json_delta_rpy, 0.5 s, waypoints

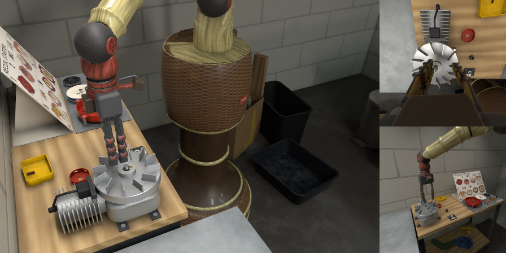R 255 -714 167, 0 1 -100, -92 38 0, 55. Base. Camera 831 -1109 718, -52 62 -58, 77 64 0

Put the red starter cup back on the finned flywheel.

{"arm": {"position": {"x": -128.8, "y": -29.4, "z": -9.2}, "rotation": {"roll": 0.0, "pitch": -0.2, "yaw": 11.1}}}
